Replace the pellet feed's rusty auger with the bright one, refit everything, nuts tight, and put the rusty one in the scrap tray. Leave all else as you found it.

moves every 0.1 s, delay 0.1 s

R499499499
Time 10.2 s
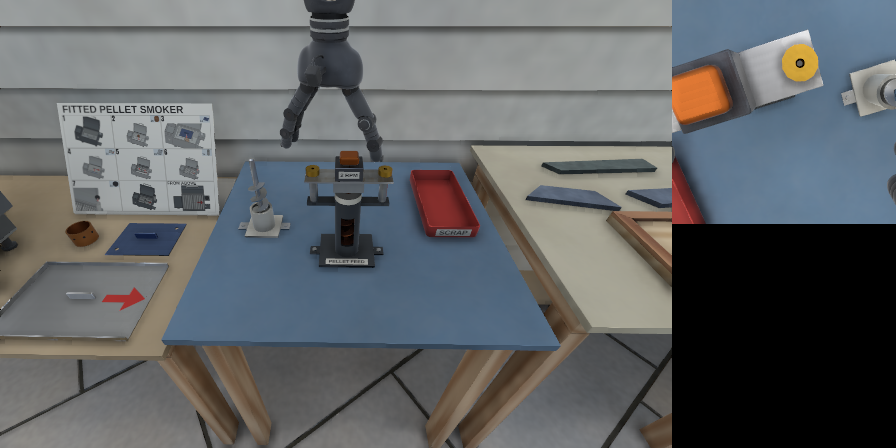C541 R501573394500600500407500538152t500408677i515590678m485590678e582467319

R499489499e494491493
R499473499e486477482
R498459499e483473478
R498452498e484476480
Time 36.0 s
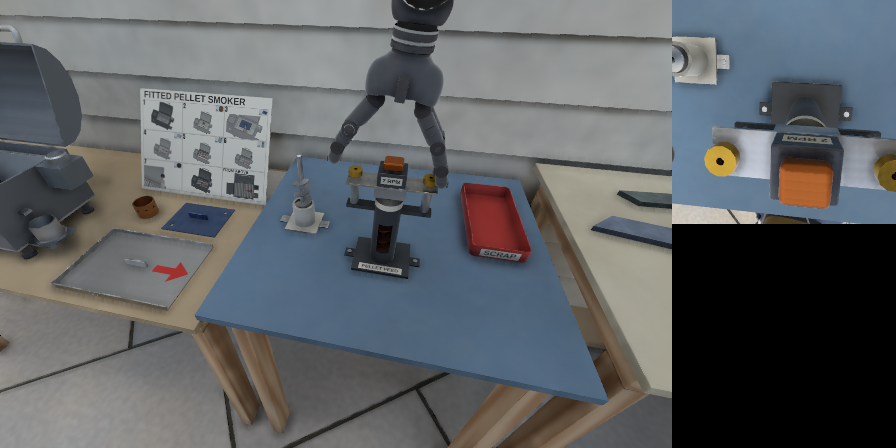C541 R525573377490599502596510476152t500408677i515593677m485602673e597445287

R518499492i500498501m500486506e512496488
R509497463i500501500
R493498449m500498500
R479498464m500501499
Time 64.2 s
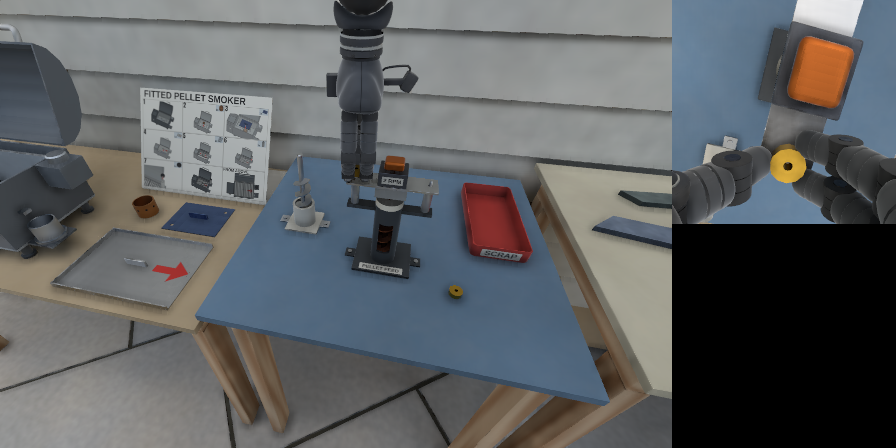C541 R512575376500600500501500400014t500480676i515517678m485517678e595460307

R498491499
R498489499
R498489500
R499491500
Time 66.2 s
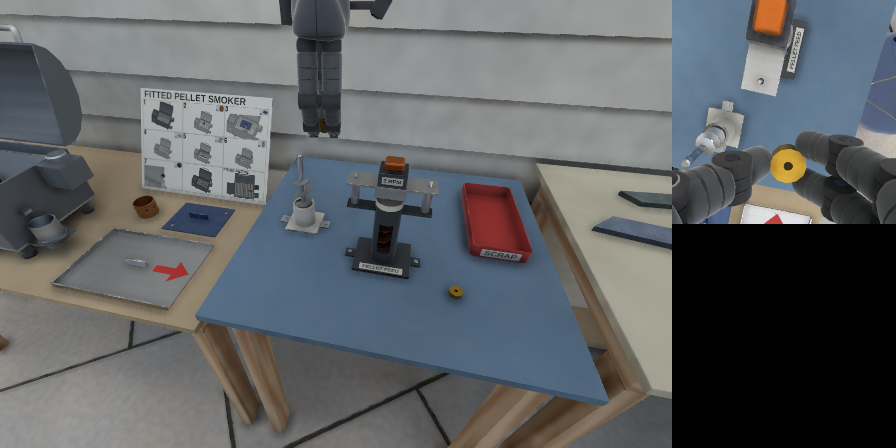C541 R497554368501600500493500400014t500480676i515517678m485517678e584448297

R476558486500504501500e499530534
R483561490500504501500e500533534
R489562494500504501500e501534534
R495564497500504501500e501536533
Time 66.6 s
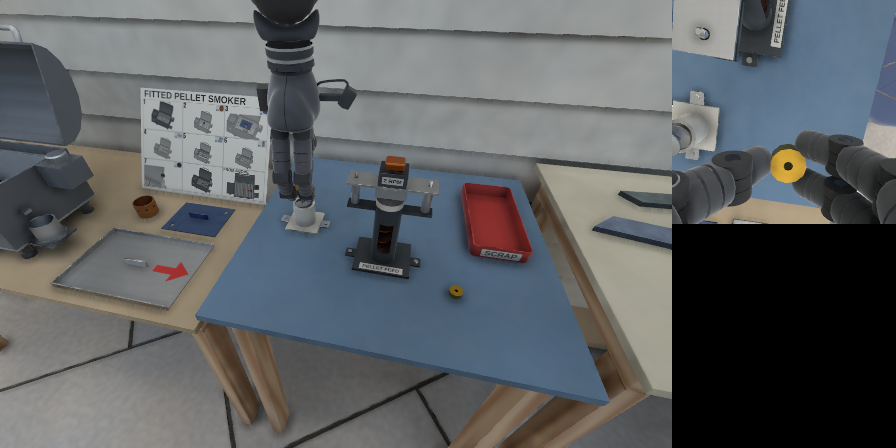C541 R489576363501600500488500401014t500480676i515517678m485517678e583460311

R498563498500504500500
R500565499501504500500
R499562500501504500500e499538529
R499555499500503501500e498534524
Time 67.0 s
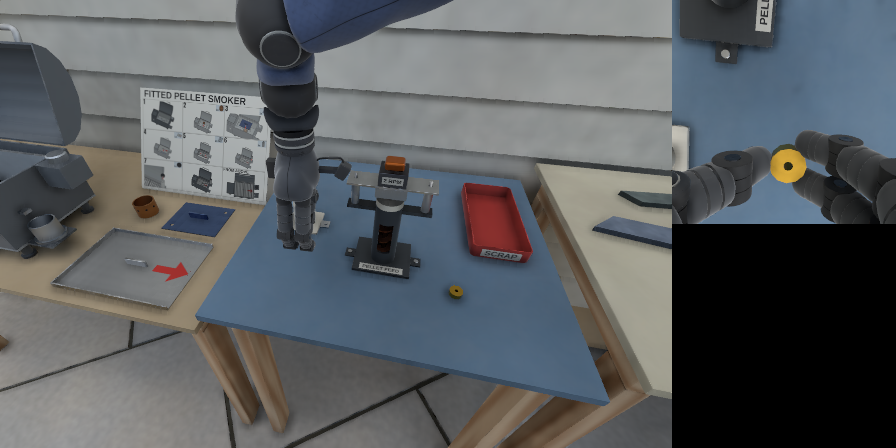C541 R488603363501600500482500402014t500480676i515517678m485517678e582475325

R499544499500502500500
R499530499501501500500
R499518499501501500500
R500507500
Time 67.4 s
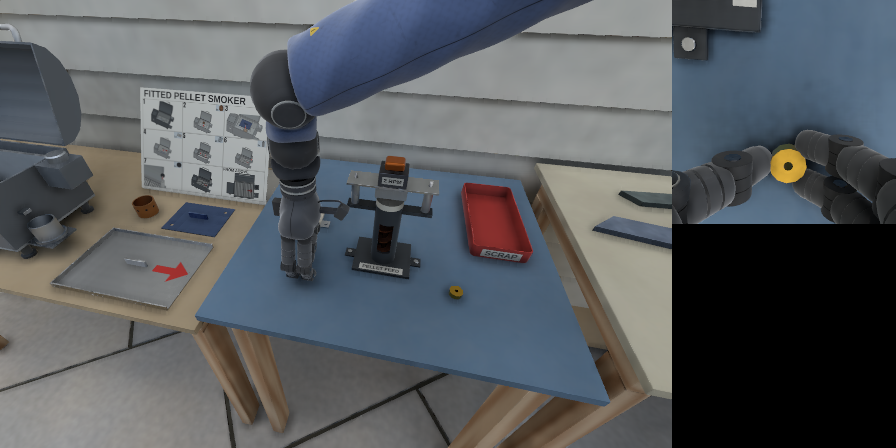C541 R488624362500600500479500402014t500480676i515517678m485517678e580486333

R500501500
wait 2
Rt500504499i500496499m500497499
R500500500t500499500i500499500m500499500
Rt500498500i500502500m500502500
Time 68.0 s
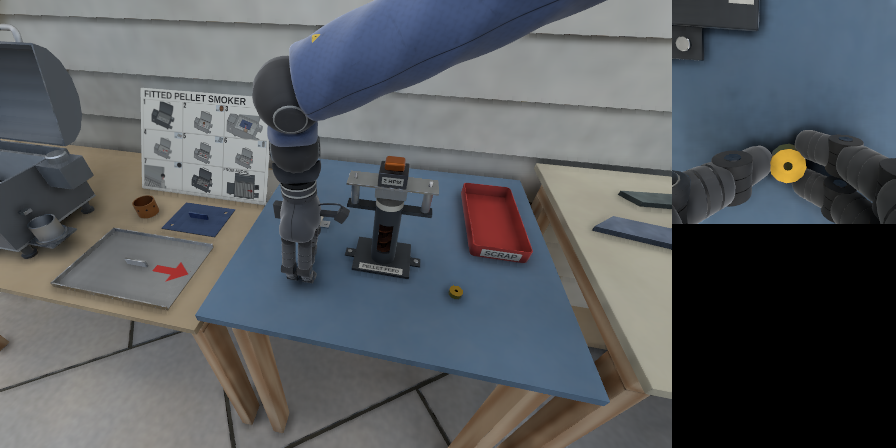C541 R488625363500600500478500402014t500480676i515517678m485517678e580488334

Rt500497500i500503500m500503500
Rt500497500i500504500m500504500
Rt500491500i500511500m500510500
Rt500485500i500517500m500517500
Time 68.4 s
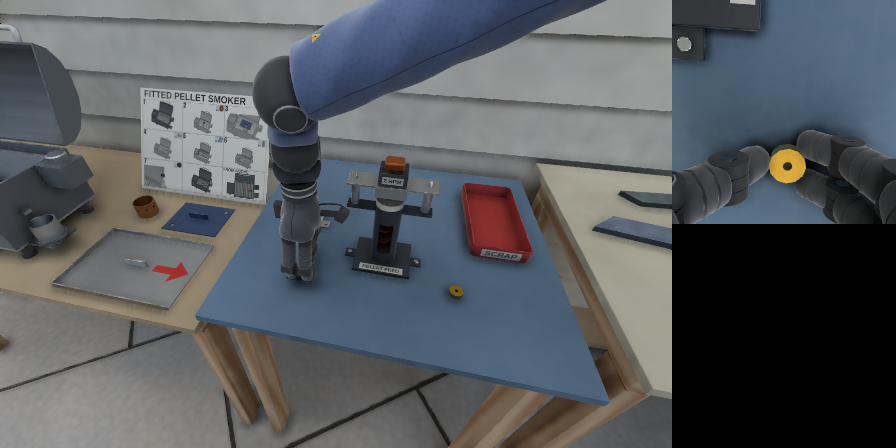C541 R488625363500600500478500402018t500478676i515519678m485519677e580488334

Rt500484500i500518500m500517500
Rt500487501i500514501m500515501
R500494499t500488500i500514500m500514500
R500477499t500490501i500518500m500519500
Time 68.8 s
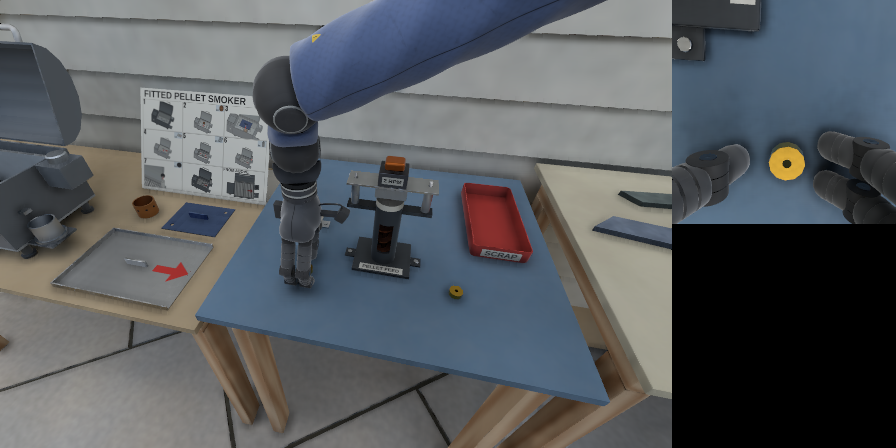C541 R488625363500600500478500402050t500462676i515535677m485535677e580488334

R500458499t500496500i500509500m500509500e506475483
R502443499i500501500m500501500e508467477
R505437500t500502500i500495500m500495500e510465473
R509435502e513466471
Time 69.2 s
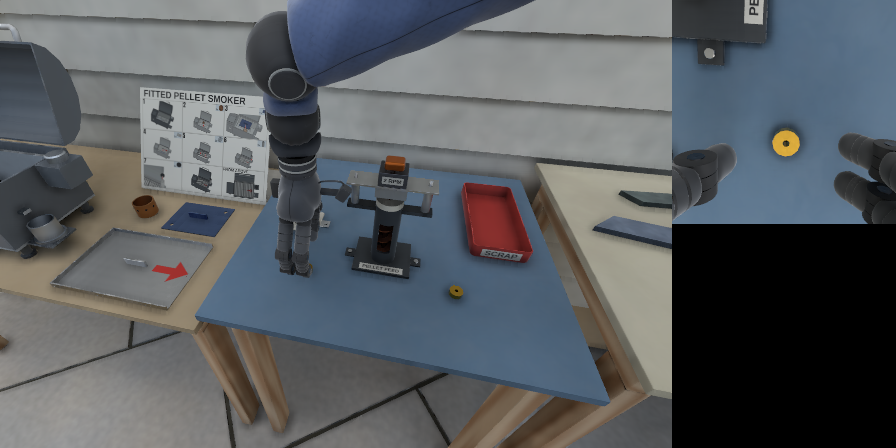C541 R488610362500600500478500402071t500454676i515548678m485548678e582479327

R515437503e515468470
R521438505e518470469
R529442507e520473468
R536448508e522476468
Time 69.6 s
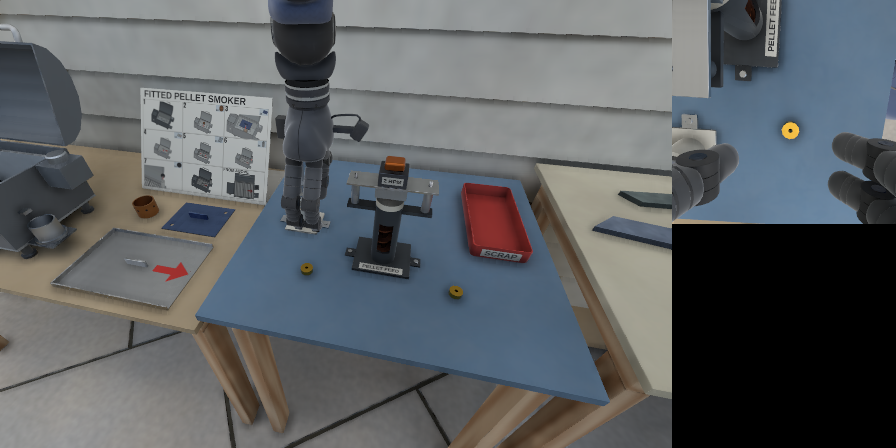C541 R495584364500600501478501402066t500456676i515544678m485544678e589464314

R543457509e524481470
R549466511e527486473
R552476512e527491476
R546488511e523496483
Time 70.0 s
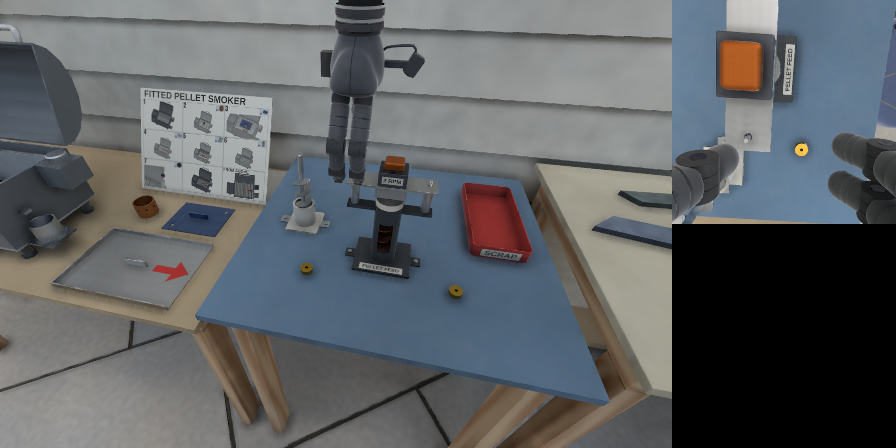C541 R513564368500600500478500402066t500456676i515544678m485544678e600456301

R535499508
R519510505500500499500
R507515502
R501511500
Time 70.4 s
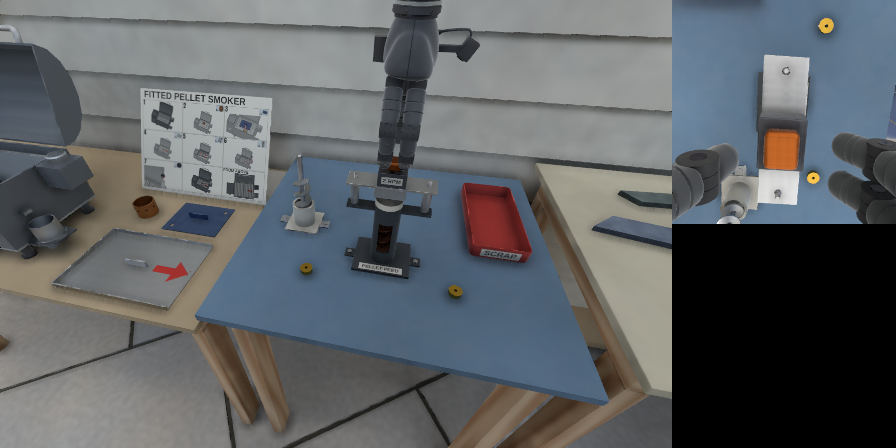C541 R529563372499600500478500402066t500456676i515544678m485544678e608456296

hold
hold
hold
R499507500t500505500i500496500m500495500
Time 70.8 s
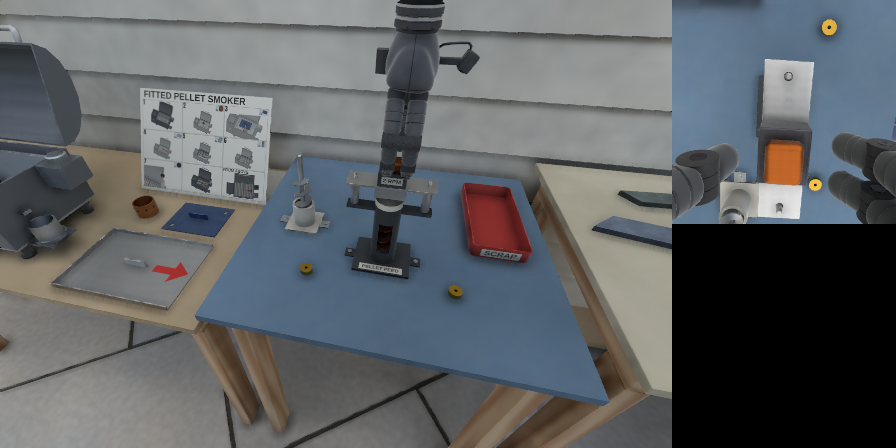C541 R529566372500600500478500402066t500456676i515544678m485544678e609457297

R499514500
R498518500t500505500i500495500
R498516500t500505500i500496500m500496500
R498510499t500505500i500496500m500496500
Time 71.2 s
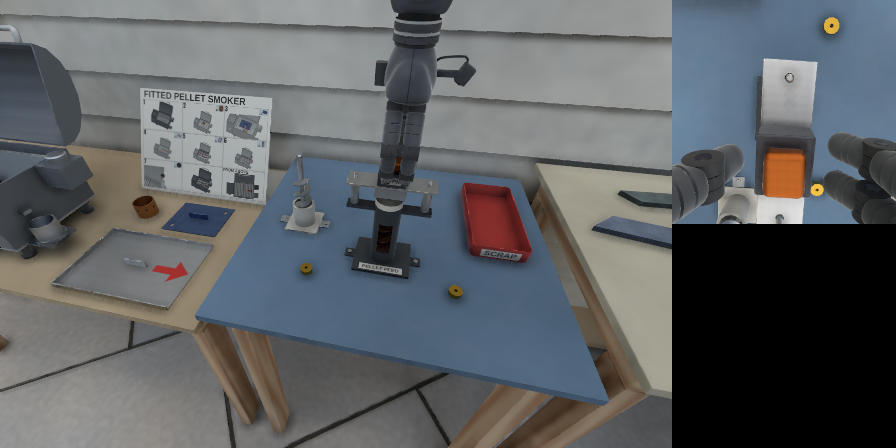C541 R529571372500600500478500402057t500460676i515540678m485540678e610460300

R499505499t500505500i500496500m500496500
R499501499t500505500i500496500m500496500
Rt500505500i500496500m500496500
Rt500505500i500496500m500496500
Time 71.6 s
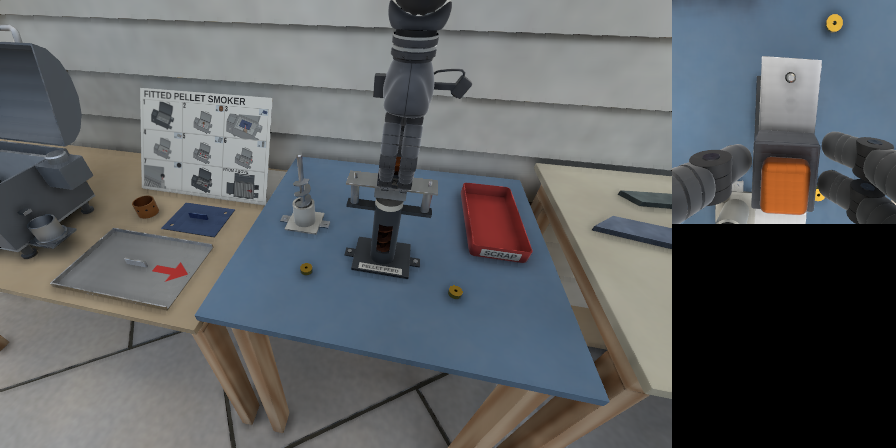C541 R529575372500600500478500402047t500466677i515536678m485536678e611461301

Rt500501500i500496500m500496500
Rt500499500i500496501m500496501
Rt500501499i500501500m500501500
Rt500511497i500494499m500495499
Rt500521493i500488496m500488496
